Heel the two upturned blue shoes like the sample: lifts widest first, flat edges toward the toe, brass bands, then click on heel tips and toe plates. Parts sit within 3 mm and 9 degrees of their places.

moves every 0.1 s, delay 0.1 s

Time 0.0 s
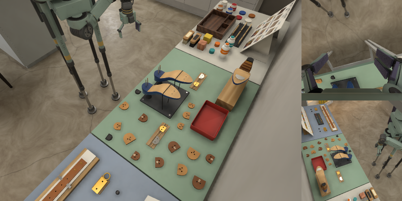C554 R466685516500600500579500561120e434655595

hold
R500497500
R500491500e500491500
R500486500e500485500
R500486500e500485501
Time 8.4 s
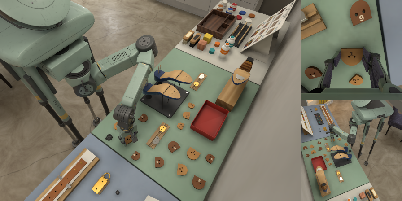C554 R475727353500600500417500445059e497650440

R506478517500497500500
R509470526500495500500
R512464534500494500500
R514462539501493501500
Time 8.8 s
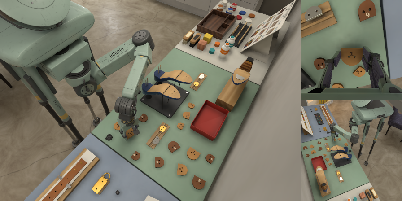C554 R478719359501600499419500441059e491647449

R515461543501492501500
R515462544501492501500e462501540
R516463545501493500500e463505536
R516465545501493500500e463504531
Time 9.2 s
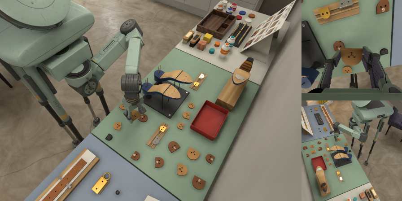C554 R483703377500600499426499433059e474646468

R516468547501493500500
R517471549501492500500
R518475551501492501500e458495521
R519480553501492501500e457491517
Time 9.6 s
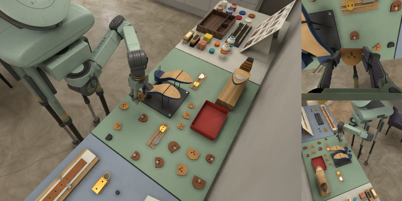C554 R490689397501600499433500425059e458649480

R518488549501493500500e464496513
R516496543501494500500e466492509
R511500532501496500500e474492505
R507501520501498499500e486497503
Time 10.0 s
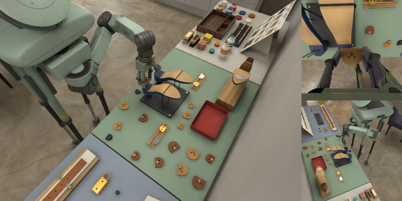C554 R497683418499600499441499419059e441646485

R504502510
hold
hold
hold
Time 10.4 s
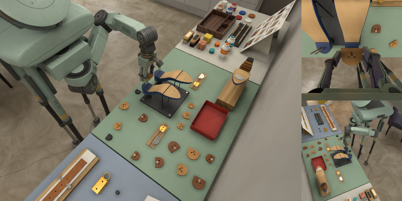C554 R498684423500600500443500418059e438645486

hold
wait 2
R500502500
R500504500
R500508499
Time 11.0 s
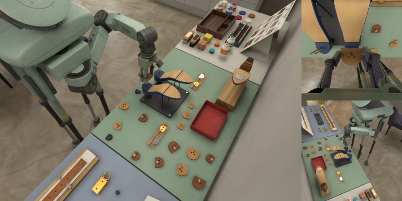C554 R498684423500600500443500418059e438645486

R500512499
R500519500
R501526500
R501530500
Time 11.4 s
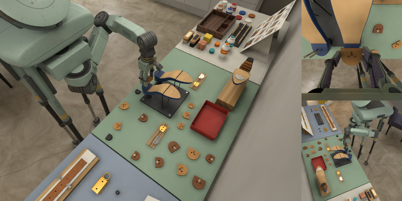C554 R498691423500600500443500418059e438648487

R500530499
R500522499
R500513500
hold
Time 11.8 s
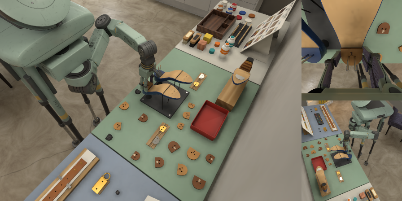C554 R498701423500600500443500418059e438653489

R501502500
hold
hold
R501502500501499500510
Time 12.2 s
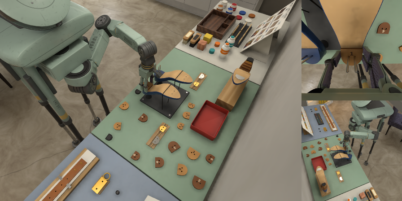C554 R498702423500600499442499418059e438654489

R501502500501499500509
hold
hold
R499496500
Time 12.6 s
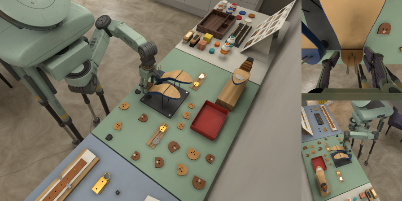C554 R499703423500600500443500418068e438654489

R500490500
R501481499
R502471498500499500500
R506465491500495500500
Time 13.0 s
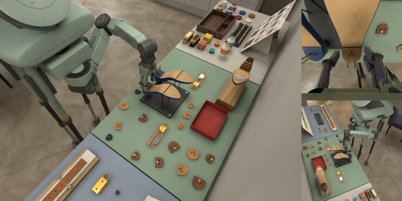C554 R499697423500600500443500418068e438652488

R512464481500491500500
R521468468500486500504e536477479
R528475457500480500500e549482472
R533482450500477500500e558490466
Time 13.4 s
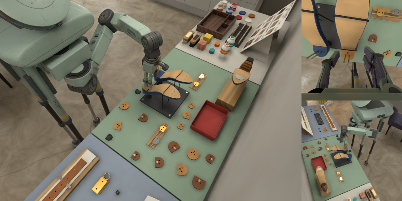C554 R505682413500600500457500410071e446642482

R535488446500476500500e560497461
R536496445500475500500e555498458
R537504444500475499500e551500455
R536512447500476499500e545507457
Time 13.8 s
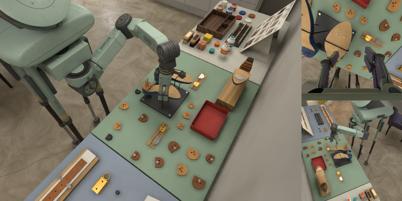C554 R521678390499600500493500400072e471639466

R534520449499476499500e538507457
R534528449499475499500e532506457
R531534453500476498500e528508459
R530540455500475498500
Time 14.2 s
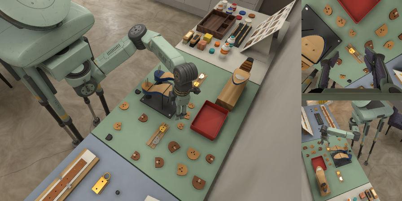C554 R536687369499600500528500404072e489641448

R529544457500475499500
R528545459499476499500
R527545460499476499500
R526541462500477498500
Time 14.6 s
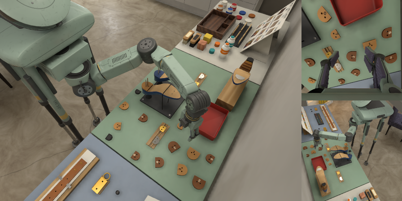C554 R548705351499600500560501420072e500647430

R524535465500480498500
R519525472499485499500
R513516482499490499500
R507508491500495499500
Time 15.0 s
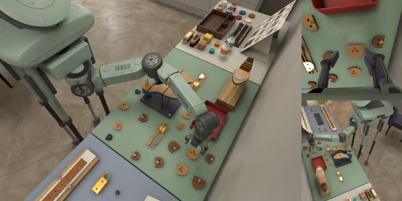C554 R557717337499600500579501439072e506655413

R503503496500498499500
hold
hold
hold
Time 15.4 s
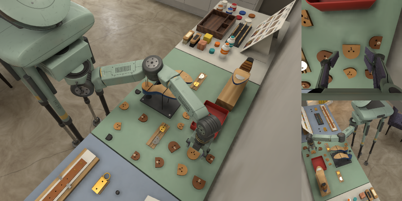C554 R558719336500600500581500441072e506656409

hold
R500505501
R500510501
R500515501500501500500
R500518500
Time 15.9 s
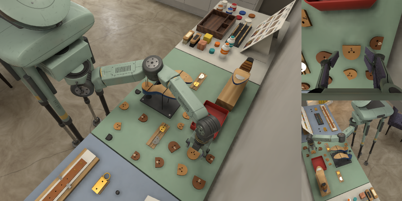C554 R558721336500600500581500441072e506657410

R500515500
R499511500500500500479
R500505500
R500503500
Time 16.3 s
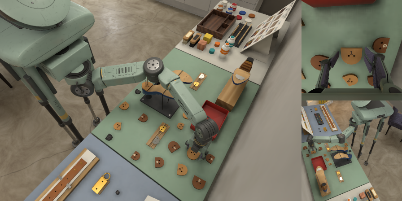C554 R558727336500600500580500440072e507660410

R500501500
hold
hold
hold
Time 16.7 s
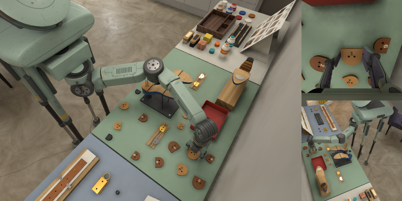C554 R558727336500600500580500440059e507660410

hold
R499494503500502500500
R498486506500504500500
R495472514500508500500
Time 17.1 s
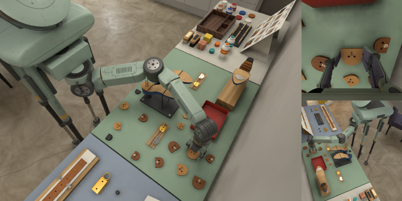C554 R558726337500600500579500439059e507659411

R493460521500513500500
R490453529500517500500
R488449534500519501500
R486450539500520501500
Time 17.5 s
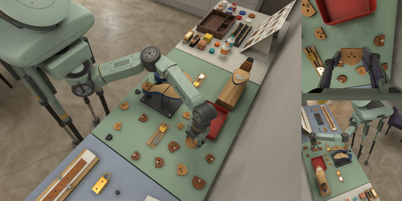C554 R554709347501600500565499424059e504651420

R485454542500521501500
R484458546501521501500
R483462550501520501500e479489540
R481469552500520501500
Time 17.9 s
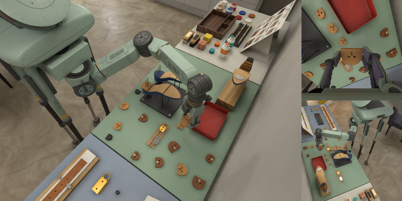C554 R547690365501600500540499408059e495642436

R481475556500521501500
R480481557501520501500
R479486559501520501500
R479492560501520501500
